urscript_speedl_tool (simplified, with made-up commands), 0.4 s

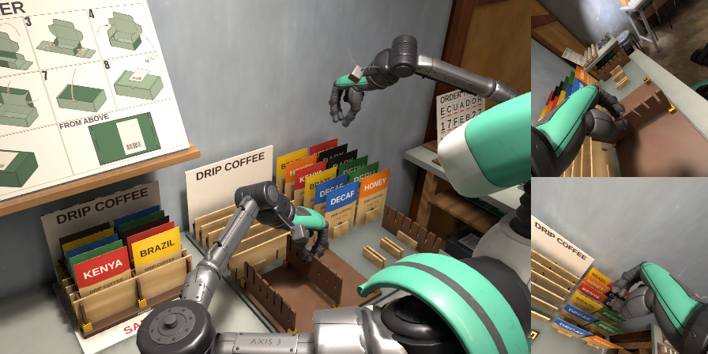R 185 468 1033, -8 99 12, -57 -14 81, 9, tips 15 35 124, 24 59 126, 6 59 126, -10 40 66, -21 40 59. L 107 672 792, 9 99 6, -84 11 -54, 0, tips 16 -39 124, 23 -54 125, 7 -53 125, -10 -43 56, -20 -38 54. Base. Camera 784, 1 52 85, 100 -2 0

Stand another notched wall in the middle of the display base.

right: speedl(in_tool([0.000, 0.000, 0.000, 0.00, 0.00, 0.00]), a=5)
right: rq_move(231)
right: set_thumb([0.000, 0.000, 0.000])
right: set_index([0.000, 0.000, 0.000])
right: set_middle([0.000, 0.000, 0.000])
right: set_ring([0.000, 0.000, 0.000])
right: set_little([0.000, 0.000, 0.000])
left: speedl(in_tool([-0.002, 0.001, 0.012, -0.02, 0.00, 0.00]), a=5)
left: rq_move(255)
left: set_thumb([0.000, 0.000, 0.000])
left: set_index([0.000, 0.000, 0.000])
left: set_middle([0.000, 0.000, 0.000])
left: set_ring([0.000, 0.000, 0.000])
left: set_little([0.000, 0.000, 0.000])
set_base([0.000, 0.000, 0.000])
